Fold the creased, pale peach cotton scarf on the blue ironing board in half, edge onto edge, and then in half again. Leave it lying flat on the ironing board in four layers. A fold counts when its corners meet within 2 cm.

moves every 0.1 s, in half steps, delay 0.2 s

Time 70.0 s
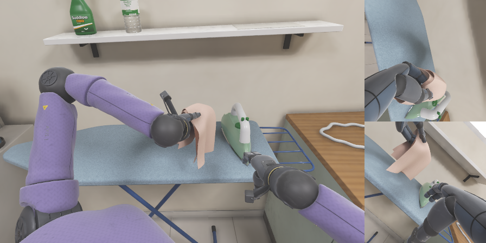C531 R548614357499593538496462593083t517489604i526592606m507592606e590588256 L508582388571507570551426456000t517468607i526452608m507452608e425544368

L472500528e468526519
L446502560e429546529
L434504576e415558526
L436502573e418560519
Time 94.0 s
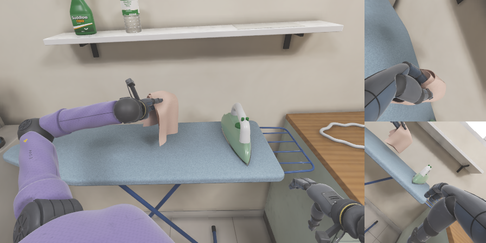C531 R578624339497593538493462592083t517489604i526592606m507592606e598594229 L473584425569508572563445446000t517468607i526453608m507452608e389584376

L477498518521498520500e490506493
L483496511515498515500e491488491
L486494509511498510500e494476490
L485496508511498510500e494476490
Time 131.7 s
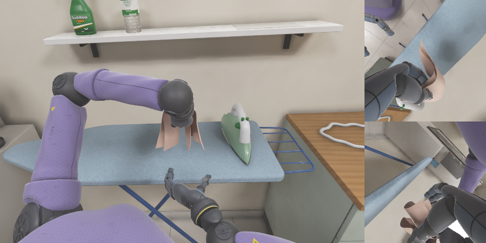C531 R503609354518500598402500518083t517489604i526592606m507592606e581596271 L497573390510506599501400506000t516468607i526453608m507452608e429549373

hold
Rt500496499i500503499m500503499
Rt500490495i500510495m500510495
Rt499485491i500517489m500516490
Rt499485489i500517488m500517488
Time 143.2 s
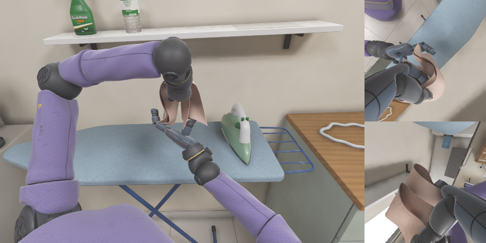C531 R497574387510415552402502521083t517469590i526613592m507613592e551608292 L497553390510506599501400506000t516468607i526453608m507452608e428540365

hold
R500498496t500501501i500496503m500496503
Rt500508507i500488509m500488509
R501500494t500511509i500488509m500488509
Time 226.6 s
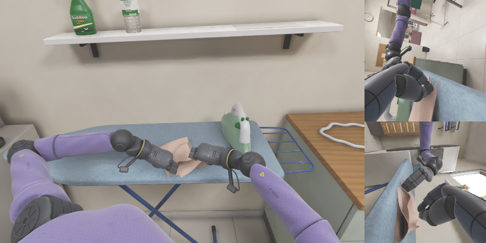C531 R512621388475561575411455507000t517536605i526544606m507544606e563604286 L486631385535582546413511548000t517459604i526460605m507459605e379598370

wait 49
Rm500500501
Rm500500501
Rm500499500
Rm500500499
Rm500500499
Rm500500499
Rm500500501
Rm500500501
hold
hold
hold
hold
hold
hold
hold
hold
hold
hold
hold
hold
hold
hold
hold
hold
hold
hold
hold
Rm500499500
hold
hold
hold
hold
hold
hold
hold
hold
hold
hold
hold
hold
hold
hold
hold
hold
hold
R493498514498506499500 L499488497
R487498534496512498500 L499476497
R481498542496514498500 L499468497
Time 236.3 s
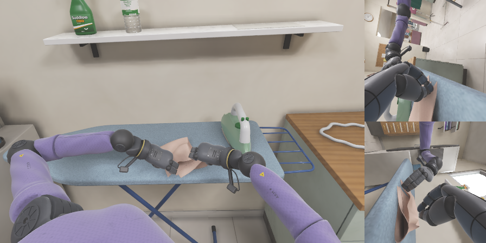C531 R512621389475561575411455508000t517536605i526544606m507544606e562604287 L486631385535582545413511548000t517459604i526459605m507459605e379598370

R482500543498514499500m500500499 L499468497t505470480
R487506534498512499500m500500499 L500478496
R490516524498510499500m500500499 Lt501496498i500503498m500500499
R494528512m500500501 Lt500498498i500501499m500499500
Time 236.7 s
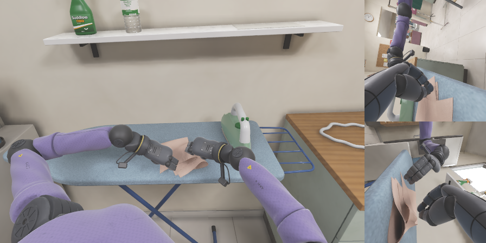C531 R508622399484564576412456519000t517536605i526544606m507544606e551602292 L486625385535582546413511548000t517459604i526459605m507459605e380597370

R498538504m500500501 Lt499499498i500501499m500499500
R502534496 Lt499495497i500504498m500501499
R501524494t501506498i500493498m500496499 Lt499498499i500502499m500499500
R500512496t501511496i500490496m500494498 Lt499501500i500499500m500499501
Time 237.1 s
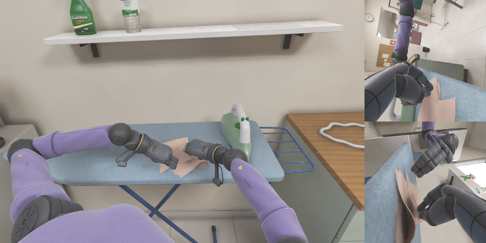C531 R508629402486564576413456521000t517536605i526544606m507544606e547606294 L486625385535582546413511548000t517462604i526457606m507457606e380597370

R500502496 Lm500499501
R502496492 Lt500501499
R506496488t501511496m500495498 Lm500499500
R507498486
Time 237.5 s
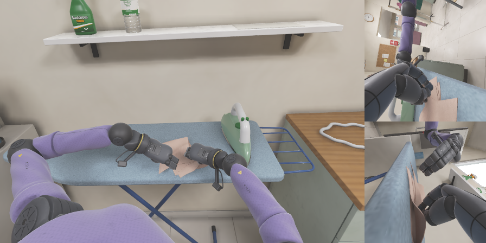C531 R508631401486564576412456521000t517537605i526542606m507542606e548607293 L486625385535582546413511548000t517462604i526456606m507456606e379597370

R507498486 Lm500498501
R507496486
R507496486
hold
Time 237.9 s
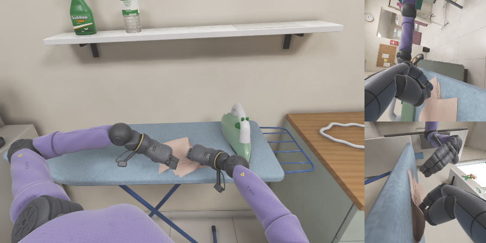C531 R509631399486564576413456521000t517537605i526542607m507542607e552607292 L486625385535582546413511548000t517463603i526456606m507456606e379597370

hold
R500498496
hold
hold
hold
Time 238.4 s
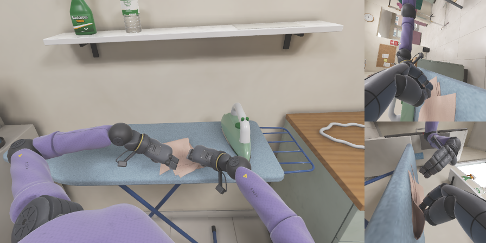C531 R510631398486564576412456521000t517537605i526542607m507542607e553607291 L486625385535582546413511548000t517463603i526456606m507456606e380597370

R502498492
R505498487
R507496486
R507496486
R506498488
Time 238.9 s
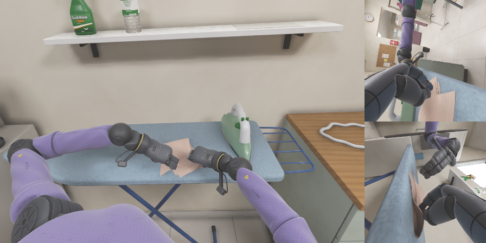C531 R511631397486564576413456521000t517537605i526542607m507542607e555607290 L486625385535582546413511548000t517463603i526456606m507456607e380597370

R505498487
hold
hold
hold
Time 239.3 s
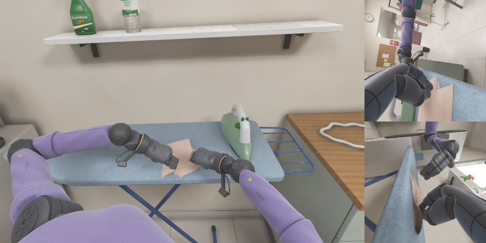C531 R512631395486564576413456521000t517537605i526542607m507542607e558607289 L486625385535582546413511548000t517463603i526456606m507456607e380597370

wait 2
L508496506490488502500
L512494515479478505500
L515492519475474505500
R500494496 L514492516473474504500
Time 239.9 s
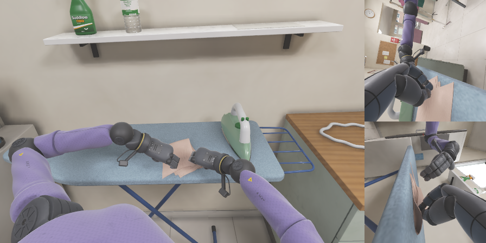C531 R512631395486564576413456521000t517537605i526542607m507542607e558607289 L488625387529587540408513538000t517463603i526456607m507456607e382595372

R500478496 L514494516473474504500
R498464495 L516494517475474505500
R491466486 L513494518475474505500
R484478478 L513494518475474505500
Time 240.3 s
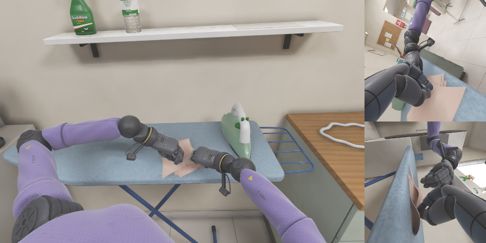C531 R512628395486564576412456521000t517537605i526542607m507542607e558605289 L490625391520594529403515519000t517463603i526456607m507456607e387591376

R478490473 L513494518475474505500e527486518
R473498470t501504499i500498498m500500499 L514494516475474505500e528488516
R468502466i500499498 L513496518476474503500e528490515
R468504466500500500500i500498498 L514496516476476503500
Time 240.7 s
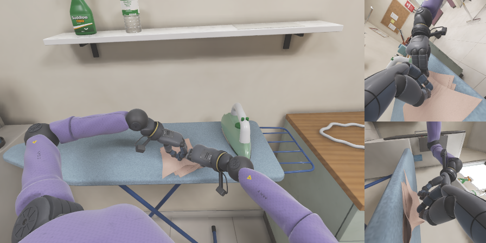C531 R506626390486564576413456521000t517536605i526543607m507543607e562601287 L493624395511599511401512495000t517463603i526456607m507456607e392588379

R481516476t500503499i500498499 L512510508483484502500i500501500
R489526486t500502499i500498499m500499499 L507524499493492501500
R495526493 L505526496497496501500
R500518496 L501520494
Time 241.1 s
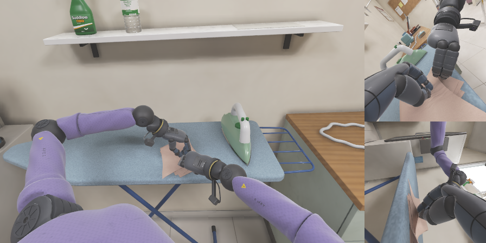C531 R503630386486564576413456521000t517536605i526544606m507544606e564599285 L495628397509600501402509483000t517463603i526455607m507455607e396587380

R500510496m500499500 L501510494t501487495i500511495m500506498
Rt501507498i500493498m500495499 Lt503475487i500520488m500511494
R499502497t501511496i500490496m500494498 Lt505469481i500523483m500513492
Lt505470482i500522484m500512493
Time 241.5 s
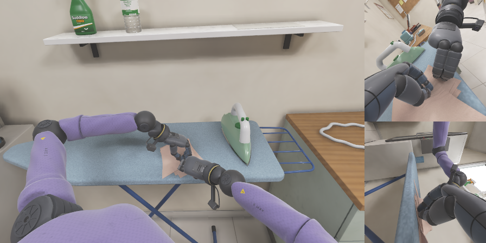C531 R503632385486563576413456521000t517537605i526543607m507543607e564602285 L495630396509600501402509483000t517460602i526458606m507458606e396587381

Rm500494497
Ri500491495
Lm500512493
hold
Lt505472482i500522484
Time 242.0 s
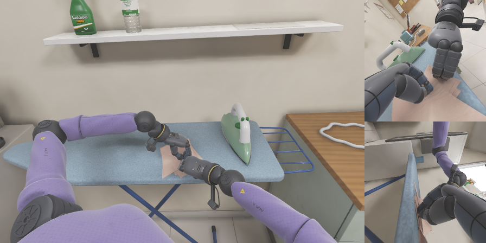C531 R502632386486564576413456521000t517537605i526543607m507543607e564602285 L495630397509600501402509483000t517458603i526458606m507458606e396587381

hold
hold
hold
Lt505472482
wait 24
L504502493
L506506489
hold
hold
L506498501
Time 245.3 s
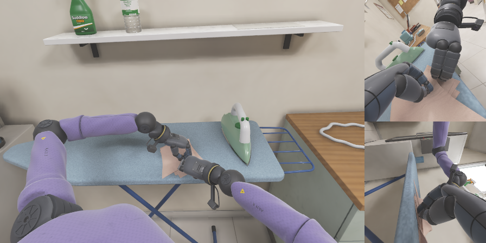C531 R502632386486564576413456521000t517537605i526543607m507543607e564602285 L496631396509600501402509483000t517458603i526458606m507458606e396587381

L512498504
L515498506
L516498504
L515498506
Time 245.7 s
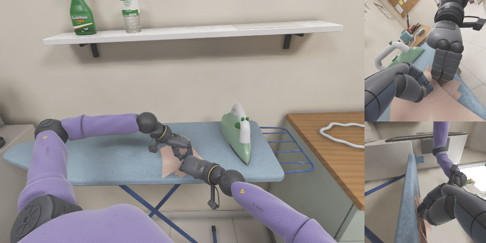C531 R502632386486564576413456521000t517537605i526543607m507543607e564602285 L498631397509600501402509483000t517458603i526458606m507458606e398586382

L513498505
L508498502
hold
L501498498
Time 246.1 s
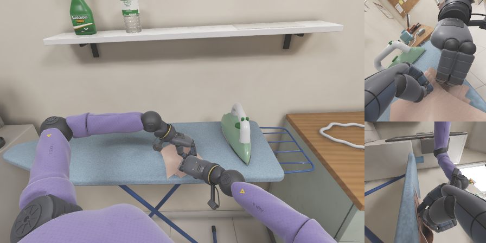C531 R502632386486564576413456521000t517537605i526543607m507543607e564602285 L501631398509600501402509483000t517458603i526458606m507458606e401585383

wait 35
L508498502
L515498506
L517498506
L516496508
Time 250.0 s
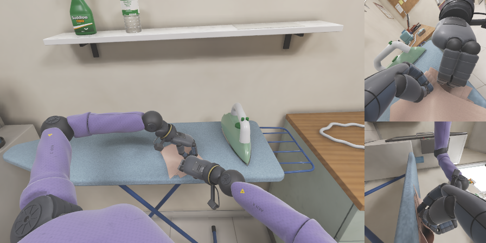C531 R502632386486564576413456521000t517537605i526543607m507543607e564602285 L502631399509600501402509483000t517458603i526458606m507458606e403585383

L516498508
L517498506
L517496506
L515496506
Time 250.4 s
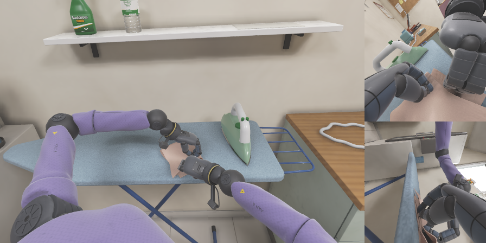C531 R502632386486564576413456521000t517537605i526543607m507543607e564602285 L506631401509600501402509483000t517458603i526458606m507458606e407584384

L510498503
hold
hold
hold
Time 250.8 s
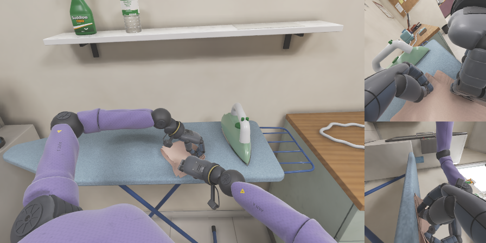C531 R502632386486564576413456521000t517537605i526543607m507543607e564602285 L508631402509600501402509483000t517458603i526458606m507458606e409583385

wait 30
L503498495
L506498489
L505498487
L505498487
L506498488
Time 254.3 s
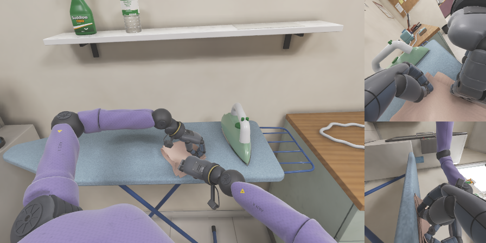C531 R502632386486564576413456521000t517537605i526543607m507543607e564602285 L509631401509600501402509483000t517458603i526458606m507458606e409583385

L506498488
L503498490
L501496494
L500486496
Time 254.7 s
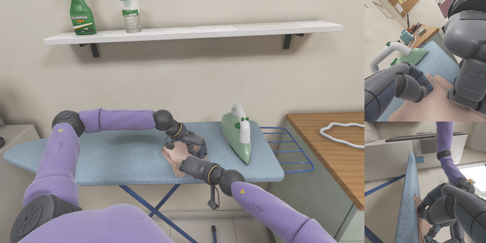C531 R502632386486564576413456521000t517537605i526543607m507543607e564602285 L510631399509600501402509483000t517458603i526458606m507458606e410582385

L500476496
L499470497
L501468498
L501470498
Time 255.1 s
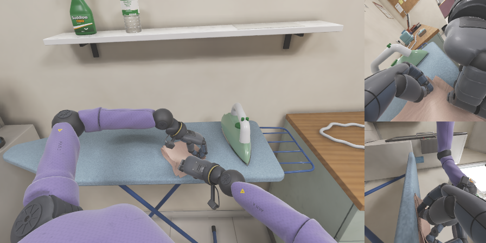C531 R502632386486564576413456521000t517537605i526543607m507543607e564602285 L510628399509600501402509483000t517458603i526458606m507458606e410581385

L500472496
L499482497
hold
Lt502488494i500510494m500504497
